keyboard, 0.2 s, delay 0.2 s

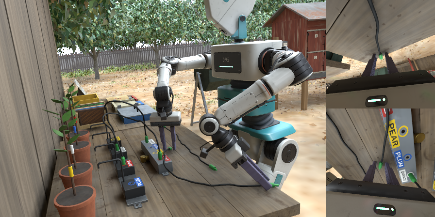R -12 443 1125, 4 98 17, -98 0 21, 32. L 285 448 765, 63 76 -12, 19 0 98, 32. Base. Camera 1266, -2 23 97, 100 9 0

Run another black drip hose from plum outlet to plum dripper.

R> x32 L> x32
